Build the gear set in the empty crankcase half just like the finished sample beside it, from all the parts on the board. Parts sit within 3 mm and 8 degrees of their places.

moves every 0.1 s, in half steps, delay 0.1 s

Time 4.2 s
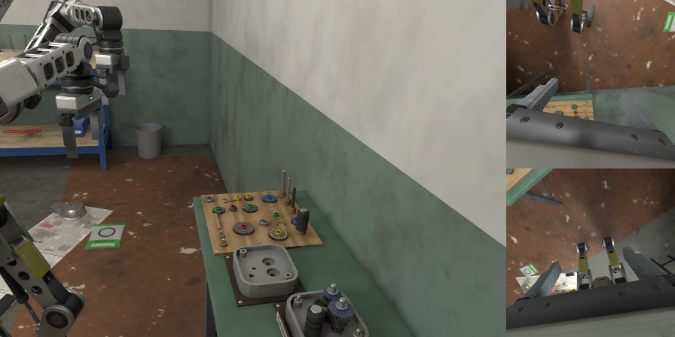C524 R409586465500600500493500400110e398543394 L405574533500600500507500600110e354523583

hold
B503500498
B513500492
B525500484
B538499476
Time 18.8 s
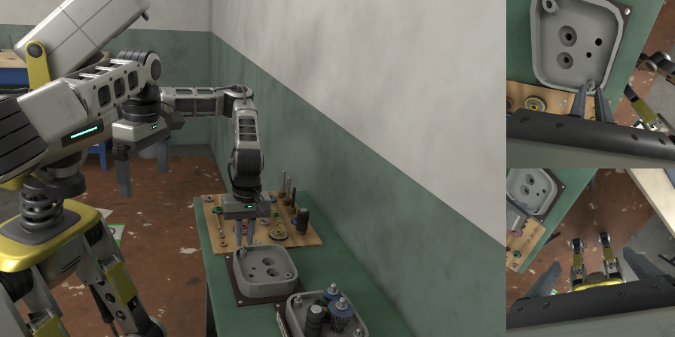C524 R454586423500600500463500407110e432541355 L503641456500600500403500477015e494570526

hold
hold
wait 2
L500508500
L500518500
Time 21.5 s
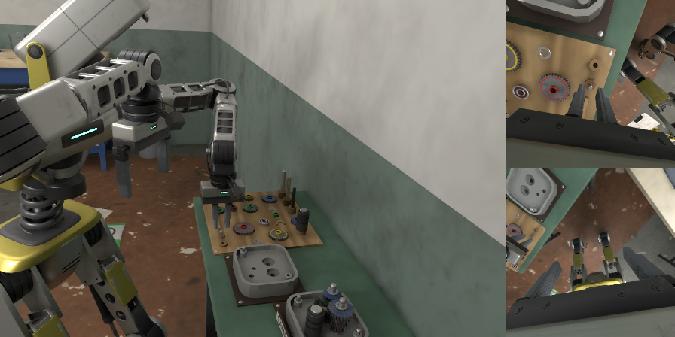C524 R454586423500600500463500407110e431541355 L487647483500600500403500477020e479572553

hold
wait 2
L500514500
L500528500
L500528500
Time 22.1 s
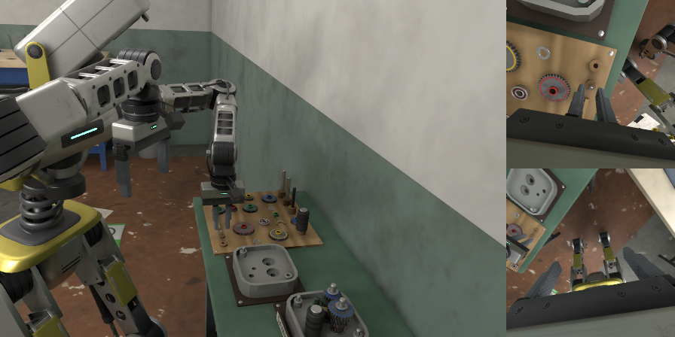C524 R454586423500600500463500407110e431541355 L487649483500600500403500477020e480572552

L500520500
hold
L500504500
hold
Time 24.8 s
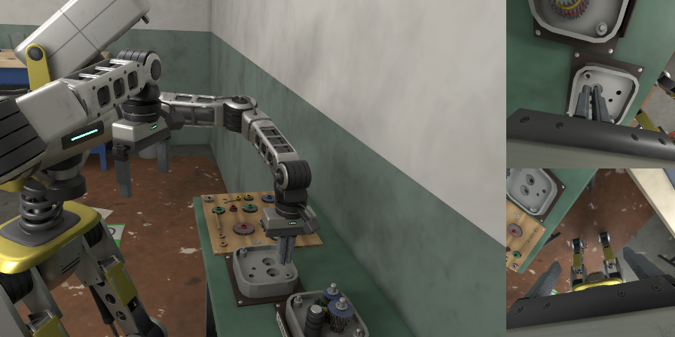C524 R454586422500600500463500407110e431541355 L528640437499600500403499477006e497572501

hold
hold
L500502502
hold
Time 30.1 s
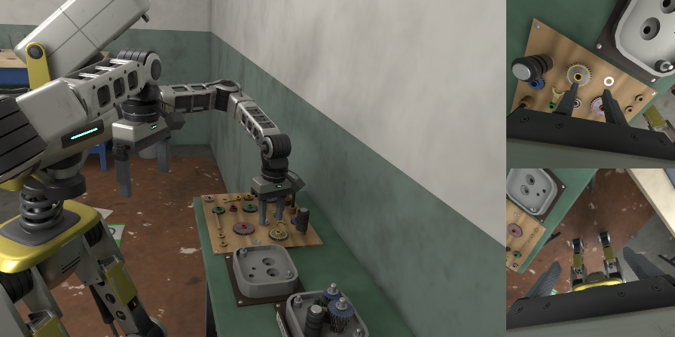C524 R454586423500600500463500407110e431541355 L520642489500600500414500449042e484571546

L487534573
L491530547
L497518522500500500500
hold
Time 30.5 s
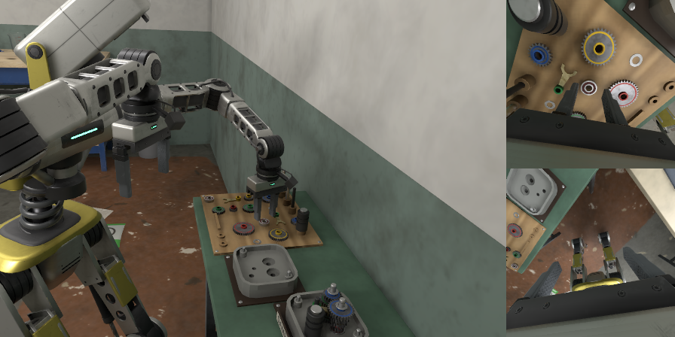C524 R454586423500600500463500407110e431541355 L518648502500600500416500446042e476573557

L500502500
hold
L500500500
hold
L502506500500488500500e502496499
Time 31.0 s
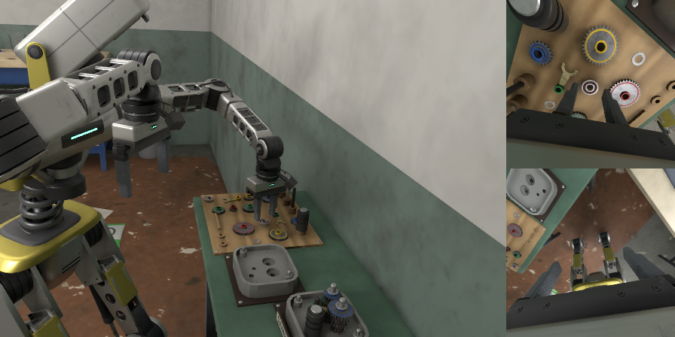C524 R454586423500600500463500407110e431541355 L518649503500600500416500446042e475573557

L502518500500470500500
L502524500500468500500
L500522500500482500500
L498514500
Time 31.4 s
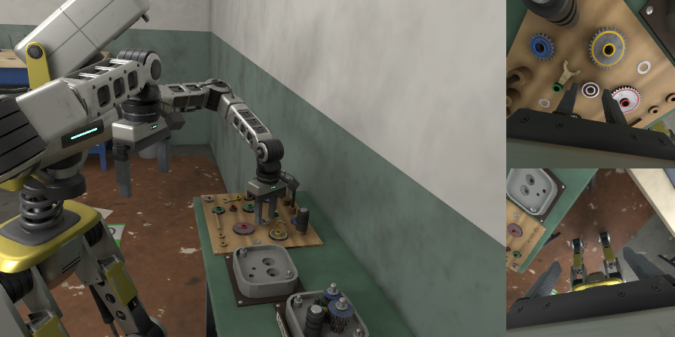C524 R454586423500600500463500407110e431541355 L518652503500600500426500433042e476573557

L500506500
L500502500500500500460
L500500500500500500460
L500500500500502500469
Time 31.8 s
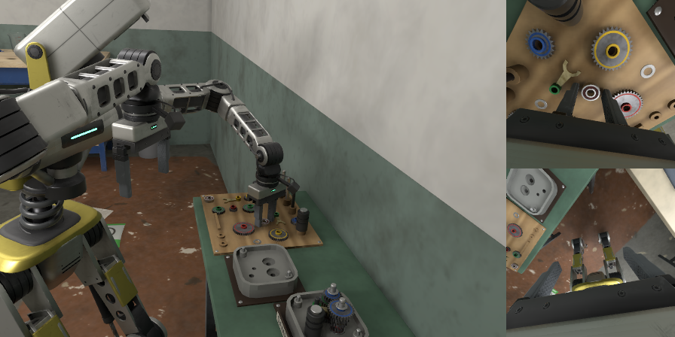C524 R454586423500600500463500407110e431541355 L518654503500600500427500431031e476574556

hold
L500500500500500500500
hold
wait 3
L500482498
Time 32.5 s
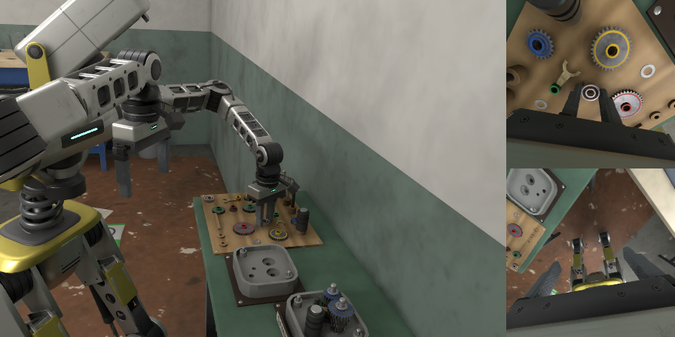C524 R454586423500600500463500407110e431541355 L518654503500600500427500432031e476574556

L500464492
L503450470500508500500
L503446443500518500500
L506456411500526500500e548484445
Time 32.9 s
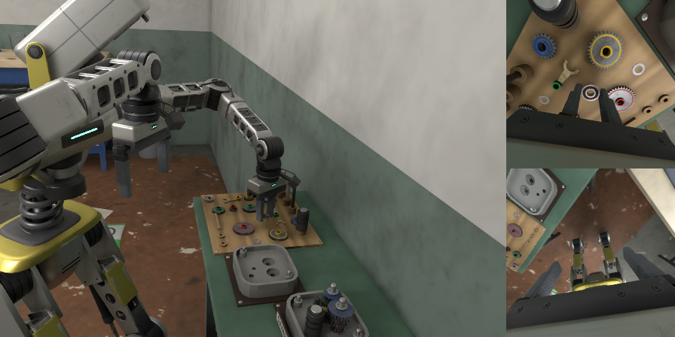C524 R454586423500600500463500407110e431541355 L518648500500600500426500433031e477572556

L507474389500530500500e557486421
L510490379500532500500e561494405
L508502377500534500500e554504400
L508510377498534500500e547508396
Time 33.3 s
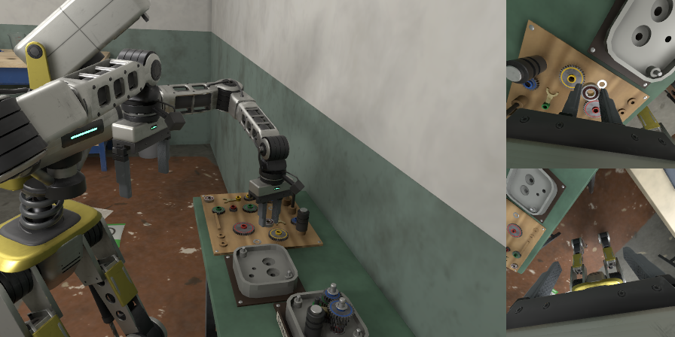C524 R454586422500600500463500407110e431541355 L520641479500600500413500450031e488570541

L505514380498532500500e537508392
L505516388500528500500e526512395
L507516401500522500500
L506518423498512500500
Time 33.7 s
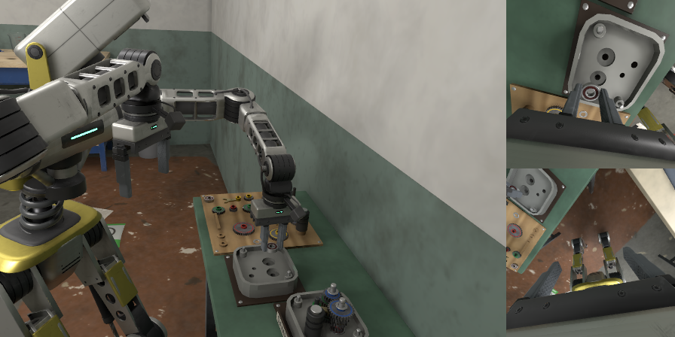C524 R454586423500600500463500407110e431541355 L521644453500600501404500472031e496572518

L504516449
L502510476
hold
L500500500
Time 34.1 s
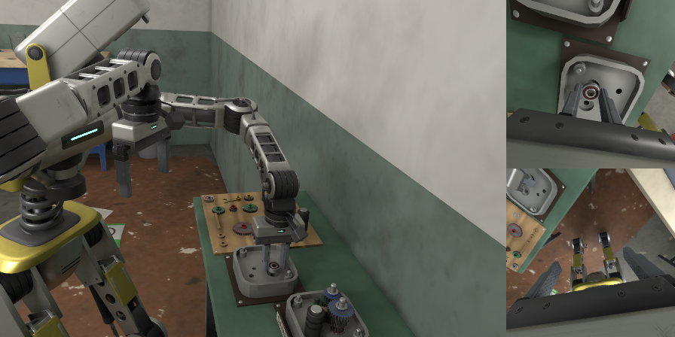C524 R454586423500600500463500407110e431541355 L522647441500600500403500477031e497575507

hold
hold
L500506502506500501500
L500512502512500503500
L500514502
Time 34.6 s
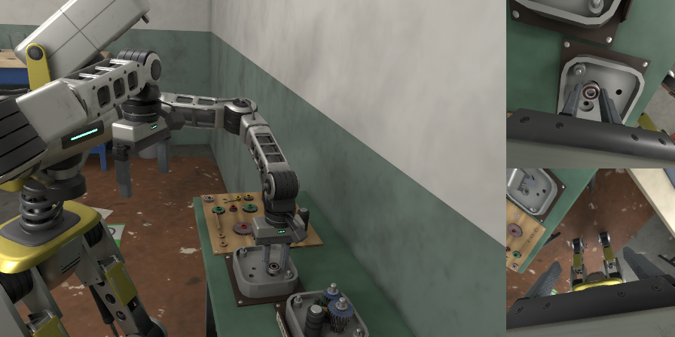C524 R454586423500600500463500407110e431541355 L522647441500600500403500477031e497575506

L500510500
L500506498
L501504494
L501506496494500499500
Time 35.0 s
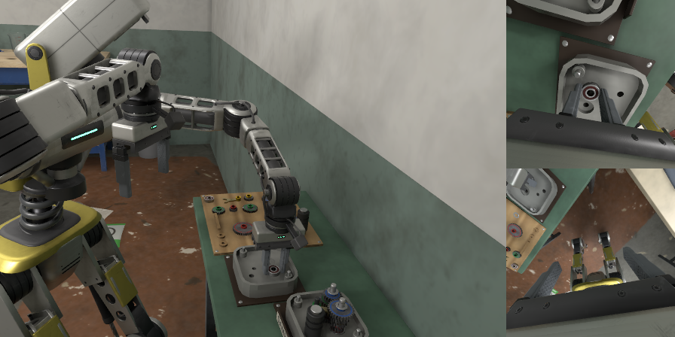C524 R454586423500600500463500407110e431541355 L522649441499600505403500477031e497576503

L500506500488500497500
hold
hold
hold
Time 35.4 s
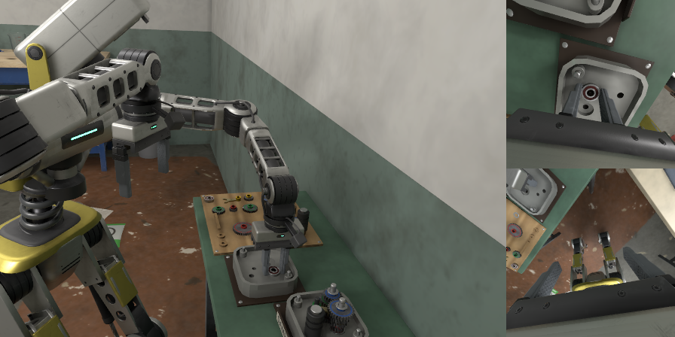C524 R454586423500600500463500407110e431541355 L522650441500600500403500477031e497576506

L500500500
R500500500
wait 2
L500500500500500500510
L500500500500500500509
hold
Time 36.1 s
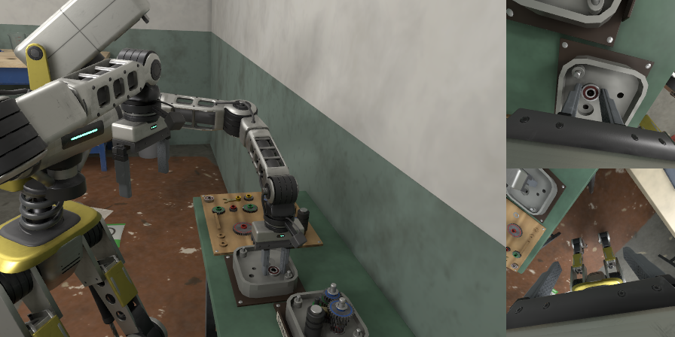C524 R454586423500600500463500407110e431541355 L522650441500600500403500477033e497576506

hold
L500496500
L500488500
L500484500
hold
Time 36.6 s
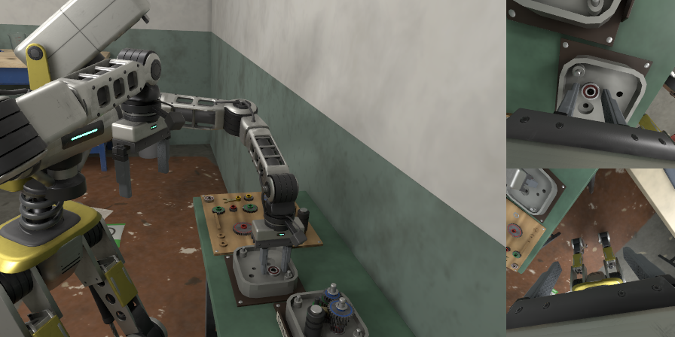C524 R454586423500600500463500407110e431541355 L522648441500600500403500477040e497575506

hold
L500500502500500500470
hold
hold
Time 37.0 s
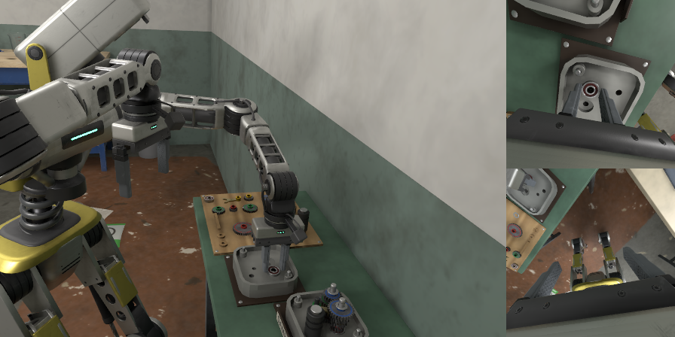C524 R454586423500600500463500407110e431541355 L522648441500600500403500477016e497575506

hold
hold
L500506500
L500514500
L500524500
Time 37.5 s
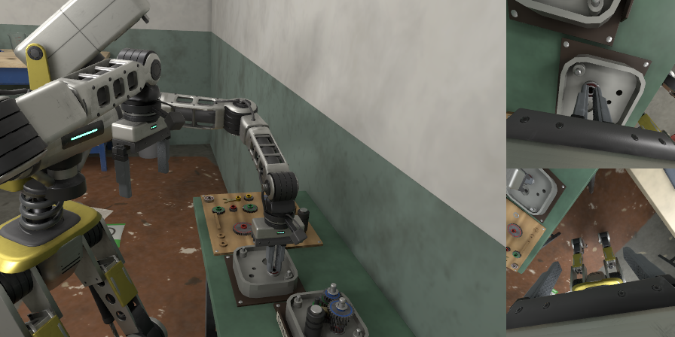C524 R454586423500600500463500407110e431541355 L522648441500600500403500477009e497575507

L500534502
L499542504
L499548506
L499550506
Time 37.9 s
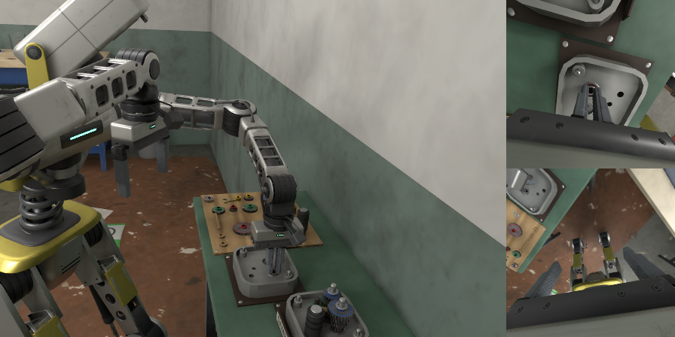C524 R454586423500600500463500407110e431541355 L522650441501600500403500477010e497576506

L499554506
hold
L496556507
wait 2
L500530502
L500508502
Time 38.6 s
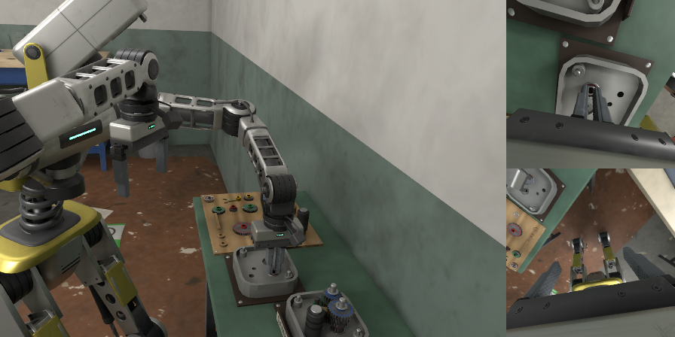C524 R453586423500600500463500407110e431541355 L522650441501600499403501477010e497576506

L493488511
L485470527
L470458557
L457462587
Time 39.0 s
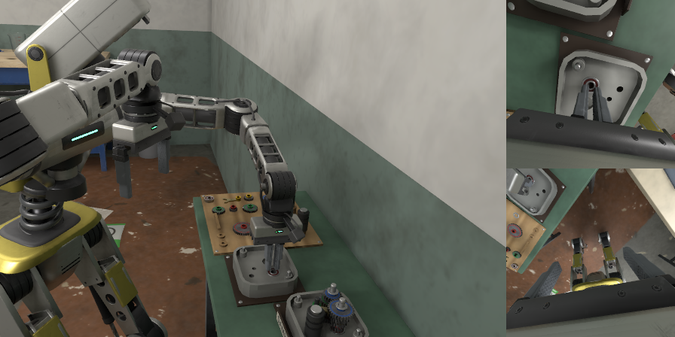C524 R454586422500600500463500407110e431541355 L520647444500600500403500477009e497574510

L446472607
L440480617
L437486621
L437492623501500502532e433492622
